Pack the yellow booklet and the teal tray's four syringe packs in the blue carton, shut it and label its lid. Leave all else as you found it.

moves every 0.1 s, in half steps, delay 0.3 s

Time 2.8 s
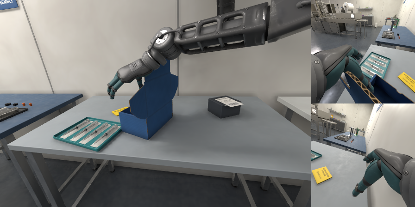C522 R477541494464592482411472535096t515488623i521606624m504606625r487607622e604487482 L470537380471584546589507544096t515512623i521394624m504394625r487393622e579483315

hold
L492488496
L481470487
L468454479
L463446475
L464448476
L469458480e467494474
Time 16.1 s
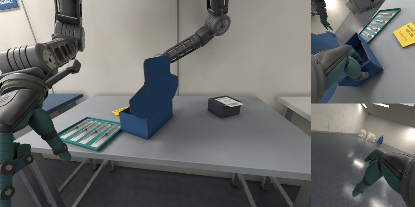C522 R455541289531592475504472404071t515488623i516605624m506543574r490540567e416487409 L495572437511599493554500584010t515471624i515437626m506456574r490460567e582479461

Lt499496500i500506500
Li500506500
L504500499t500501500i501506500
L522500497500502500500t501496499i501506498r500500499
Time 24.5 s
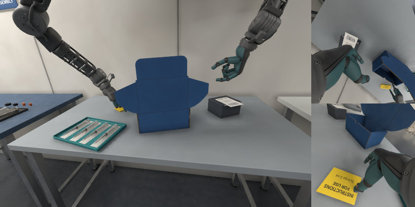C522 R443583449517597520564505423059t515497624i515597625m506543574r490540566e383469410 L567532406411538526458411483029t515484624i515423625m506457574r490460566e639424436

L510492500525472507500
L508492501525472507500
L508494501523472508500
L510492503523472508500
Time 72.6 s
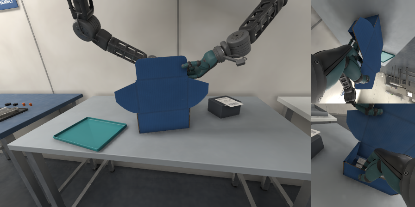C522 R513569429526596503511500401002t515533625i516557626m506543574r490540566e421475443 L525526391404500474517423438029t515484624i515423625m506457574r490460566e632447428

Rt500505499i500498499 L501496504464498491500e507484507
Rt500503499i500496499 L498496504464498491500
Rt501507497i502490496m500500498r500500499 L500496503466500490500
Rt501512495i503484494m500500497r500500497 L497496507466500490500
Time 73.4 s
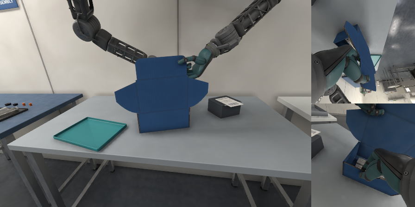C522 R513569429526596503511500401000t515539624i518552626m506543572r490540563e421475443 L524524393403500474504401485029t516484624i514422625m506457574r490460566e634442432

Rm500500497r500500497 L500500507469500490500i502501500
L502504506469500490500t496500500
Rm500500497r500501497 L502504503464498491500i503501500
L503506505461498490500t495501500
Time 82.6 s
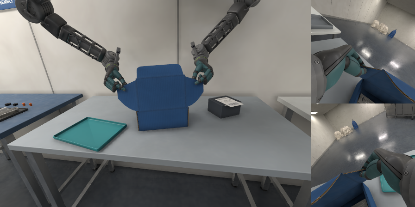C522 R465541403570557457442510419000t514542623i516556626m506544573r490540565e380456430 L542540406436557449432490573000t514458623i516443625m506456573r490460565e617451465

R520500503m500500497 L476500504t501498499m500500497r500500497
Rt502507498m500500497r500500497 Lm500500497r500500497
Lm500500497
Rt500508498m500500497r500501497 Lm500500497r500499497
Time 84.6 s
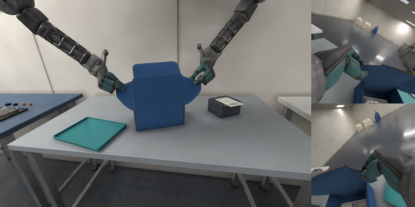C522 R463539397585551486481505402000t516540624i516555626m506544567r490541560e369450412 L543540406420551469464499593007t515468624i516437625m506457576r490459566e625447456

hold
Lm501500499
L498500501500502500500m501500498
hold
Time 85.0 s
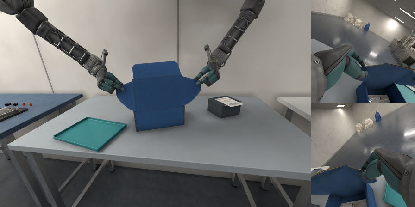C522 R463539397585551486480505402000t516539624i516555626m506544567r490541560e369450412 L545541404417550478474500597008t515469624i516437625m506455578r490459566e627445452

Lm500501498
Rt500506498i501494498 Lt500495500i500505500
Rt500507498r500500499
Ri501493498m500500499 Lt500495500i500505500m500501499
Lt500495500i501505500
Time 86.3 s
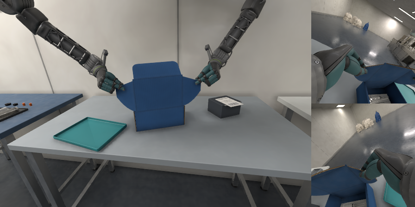C522 R463539397585551486480505402000t515540624i516554626m506544566r490542558e369450412 L545541405416550478475500597000t515461625i516446626m506457574r490459566e627445452

Lt501487495m500500497r500500497
Lm500500497
Lm500500497r500500497
hold
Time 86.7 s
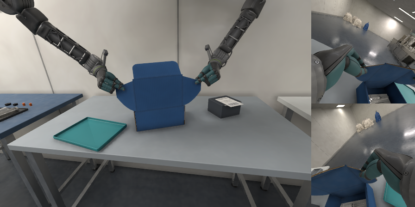C522 R463539397585551486480505402000t515540624i516554626m506544566r490542558e369450412 L545541405416550478475500597000t516460624i518447625m506456569r490459562e627445452

Lm500500497r500499497
hold
Lm500500497r499499498
R502500503500504500500 L498500501500498500500
R504500509503510500500e507508510 L499500506501494502500t501489496i500512495m500499498r499499499
R507500517504518502500t500506498 L498500511503488500500i500511495
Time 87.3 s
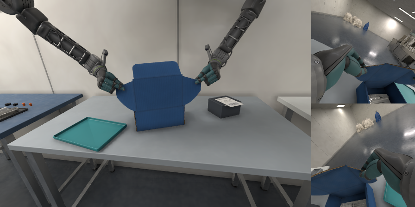C522 R463539397585551486480505402000t515540624i516554626m506544566r490542558e369450412 L545541405416550478475500597000t516460624i518447625m506456565r490458557e627445452

R509500520504524502500 L495498513503486500500m500499499r500499499
R512500524505528504500 L491498519503480500500i502510496
R515500521507530503500t500508497i501492497 L490500524504470499500
R517500520507526503500t501509497i502491497m500500499r500500499 L483500529507464500500
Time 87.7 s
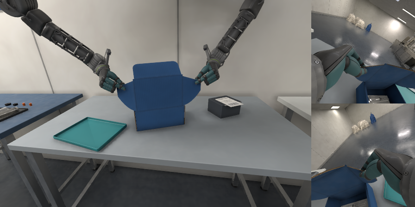C522 R464539400582553476468507405000t515540624i516554626m506544566r490542558e372452417 L545540406418550473468498595000t515460624i516447625m506455563r489457556e626446454

R514500517505520504500t501510497i502489496m500501498 L479500529507462500500t503490497
R512500511504514502500i502488496r500500498 L477500526507464500500
R510500508504508502500t500512496i502487495r500501498 L477502526508466497500
R509502506503506500500m500500499 L474502523508470497500
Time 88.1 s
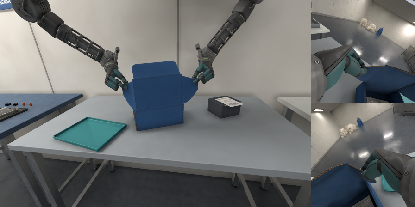C522 R466540404574556464451510414000t515540624i516555626m506544565r490542558e377455427 L543541411427552456446495584000t514459623i517446625m506455562r489457556e620449462

R508502504t500511496 L471502521507474500500
R508502504502502499500 L468502517507476500500
L466502511507480500500
R506502501501500502500 L467502509506484498500e465518517
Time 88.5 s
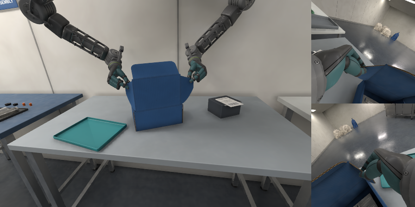C522 R467540405572557460445511417000t516540624i516556626m507545563r490543556e379456430 L539541417439556444428491569000t515459624i517446625m506455562r489457556e612452470

R507500503 L470502506506486498500
L475502503507490500500
R506502501502498499500 L484500501
L493500497
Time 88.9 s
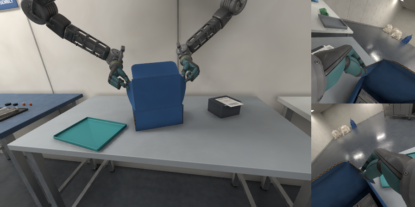C522 R468540405570558459444510418000t516540624i516556626m507545563r490543556e380456431 L533541419448559439420489558000t516460624i517446625m506455562r489457556e605455474

hold
hold
R507500503502500499500t500506498i501492498 L495502496t500494498i500506498
R511500505503500500500t500501500i500499500 L490500497500500500500t500499500i500501500
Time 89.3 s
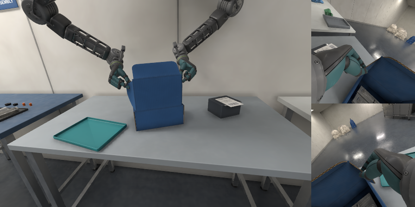C522 R468540405570558459444511418000t516540624i516555626m507545563r490543556e380456431 L531541420449561439418488556000t516461624i517446625m506455562r489457556e603456475

R514502510506502501500t500498500i500502500 L483500497503498500500t500502500i500498500
R515502511506504501500t500496500i500503499 L477498494506498501500t500503500i500496500
R519502513507504503500t500494500i500506499m500500502r500499502 L474496494506496501500t500505499i500494499m500500502r500501502
R519502513508504501500t499493499i499504498m500498504r500498506 L472496495504496499500t499505499i499494500m500501505r500501505
R519500513508506501500t499496500m500497505r500497507 L471496496504496499500i499495500m500501504r500501506
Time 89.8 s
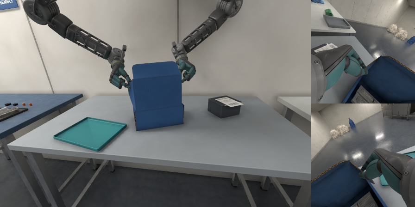C522 R469540407569560459442512420000t516538625i516558627m507545563r490543556e382456433 L529541419450561439417487555000t516464625i516444625m506455562r489457556e601457477

R516500513507506503500m500500503r500498507 L475496496504496502500t499501500m500501507r500501505
R511500509i500497499m500500503 L486498498503496500500r500501505
Rt500501500m500500502r500500503 Lm500499504r500501504
Ri500495500m500500502 L497500500i500503499m500500502
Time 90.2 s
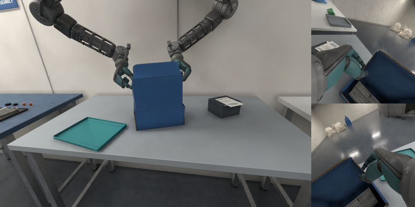C522 R473540409566563459438515423007t515532624i515565625m507543567r490541562e386457437 L523540419452564440416485552007t515468624i515436626m507456567r490458561e596458479

Rm500500502 Li500504499m500500502
Ri500494500m500500502 Lr500500501
Rm500500502 Li500505499m499500502
Rm500500502
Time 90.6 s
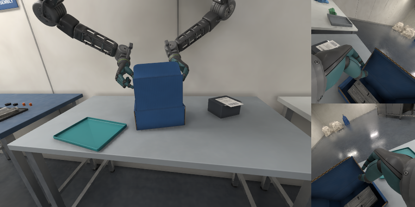C522 R474540410566564459437516424006t515532624i515564625m507543570r490540566e386457438 L522540419453564440415485550007t515468624i515435626m507456572r490459565e595459479

Ri500496499m499500502 Li500505499
Rm499500502 Lm500500501
Rm500501502 Li500503500
Rt500504500i500497499 Lt501495499i501505499m500500499r500500499
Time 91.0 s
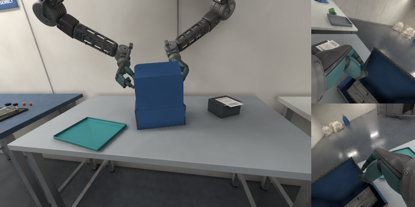C522 R474540410566564460438516424005t515532624i515561626m507543572r490540566e386457438 L522540419453564440415485550006t515468624i515436625m506457573r490459566e595459479

Rt500505500i500499500 Lt501493498i501507498m500500497r500500497
R503500500t500505500 Lt500492498
R504500499t500502499i500497499 Li501508498m500500497r500500497
R507500500t500504498i501491497m500500498r500500498 Lm500500497r500500497
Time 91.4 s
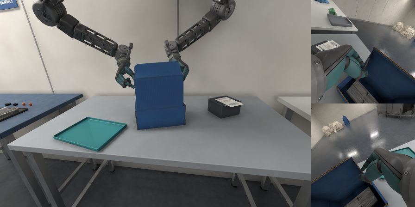C522 R474540410566564460438516424003t515534625i515561626m507544574r490540566e386457438 L522540418453564440415485550004t515466624i515437625m506457573r490459565e595459479

Rt500505498m500500497r500500497 L499500498m500500497
Lm500500497r500499497
Rm500500497r500500497 Lm500500497r500499497
Rt500504499m500500497r500500497 Lt499495499m500500497
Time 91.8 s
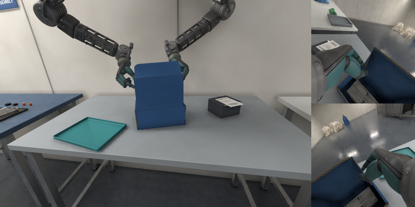C522 R474540410565564459437516424001t515536624i515561625m507544573r490540564e386457438 L522540418453564440415485550003t516465624i515437626m506456569r490459561e595459479

Rm500500497 Lm500500497r500499498
Rm500500497r500500497
hold
R503504505m500500497r500501498 L500504503
R504508509 L500508507500502500500t499496499m500499499
R503512515500502500500 L503514515500504500500
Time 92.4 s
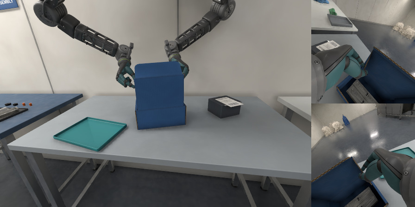C522 R474540410565564459437516424001t515536624i515561625m507544568r490540559e386457438 L522540418453564440415485550003t516465624i515437626m506456565r490458557e595459479

R502516520m500500498r500501499 L505520521m500499500
R502522523 L506524523498504501500i501507498
R502524523499502498500 L502526520498504501500
R502526523 L504528519t500494498
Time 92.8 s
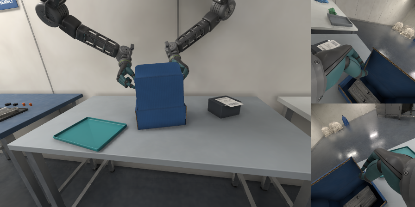C522 R474542413565564458436515425001t515536624i516560625m507544565r490542558e388458440 L523543422452564440415485551004t515466624i515439625m506455564r490458557e595459479

R502526520500502500500 L504530519499504498500
R501528519500502500500e517518500 L504530517497504500500
R500528517499502498500 L505530514497504500500
R499530516497502500500 L505530511497504500500
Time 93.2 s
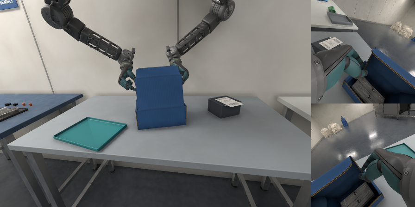C522 R474547418564563456435515426001t515536624i516559625m507544564r490542557e392460442 L524549426451563440417486553002t515465624i516440625m506455564r490458557e594460478

R498530514497502500500 L504532512497504500500
R498530511497500500500 L505532511497504500500
R497530510497500500500 L506532508497504500500
R497532510496502498500t500507498i501496499 L506532505496504501500
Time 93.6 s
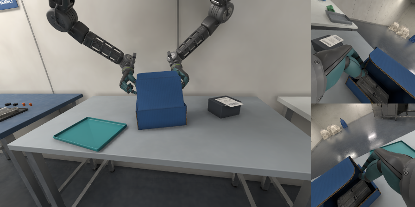C522 R474553422563562453433513427001t515536624i516558625m507544564r490542557e397464442 L525555429450562440418487556001t515464624i516441624m506455564r490458557e592463477

R496532508496502498500 L506532505496504501500
R495522503497500500500t500506498 L504522502i500502500
L500510500t500498499i500501500m500500501r500500501
Lt500498500m500501502r500501502
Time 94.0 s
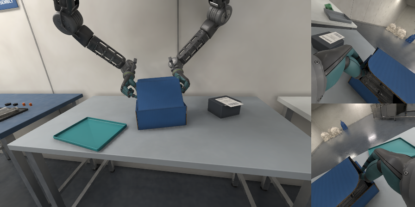C522 R473559424564559451432512427001t515535624i516558624m507544564r490542557e402467442 L527562431448560439419489558000t515464624i516442624m506455564r490458557e589466475

Lm500501503
Li500501500m500500502
Rt500502500i500499500 L502500499t500499500i500501500m500499500
R497500500t500499500i500501500 L503500500t500501499i500499500m500500498r500499499
R494498499t500497500i500503500 L504498499t500503500i500497500m500500498
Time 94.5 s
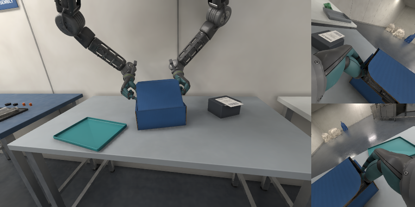C522 R473560424563559450432511427001t516535624i516558624m507544564r490542557e403468442 L527563431448560439420489558000t515464624i516441625m506456567r490458559e589467475

R493496500t500496500i500505500 L503498500t500505500i500495500m500500499
R494490512t499493500i499508501m500499503r500499503 L501490512t500507500i499492500m500500502r500501502
R495480528t499493500m500499505r500499505 L500480527t500506500i499495500m500502504r500501505
R492470540m499500506r500498506 L503472539t500505500m500501507
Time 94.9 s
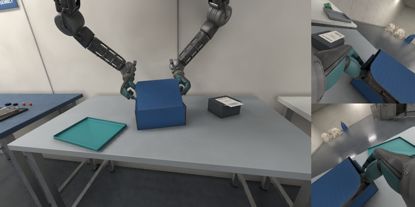C522 R472560424563559451433511427005t516532624i517560624m507544564r490542557e402467442 L527562431448560439420489559004t515466624i516439625m507456565r490458558e589466475

R483462541t499498500m499500503r500499505 L510464542i500499501r500501505
R465450534501498502500m500500502r500499504 L526454538500504500500m500499504e542466505
R450440526503494505500t500501500m500500502 L546444531500508500500m500500502e565456496
R443430503505488511500e417448468 L559446505499518498500m500500502
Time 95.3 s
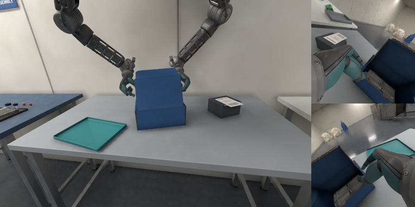C522 R470553431564559451433511427014t515525624i516567625m506543570r490540563e400463445 L528557438448560440420489559013t515473624i515433625m507457571r490459563e592462478

R446422479509480516500m500500502e402454430 L561452479499530496500r500500501
R457424459509474520500m500500502e406460412 L557464455499536496500
R474432452511472522500m500500502e424462412 L548478447499536498500
R493440451511474522500e444470420 L539492441499536498500
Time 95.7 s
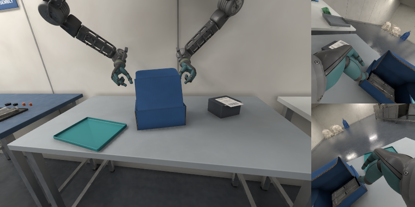C522 R458539433563567460439510422014t515526624i516567625m506543572r490540566e382453438 L540545441441561448428490569014t515473624i515433626m507457573r490460565e609451474

R505448448509474523500m500501502e460474435 L532504434499536496500
R521456446506474523500 L525516428499534496500
R533464445504472524500 L517522427498534497500
R545470449504472524500 L509530425498536497500
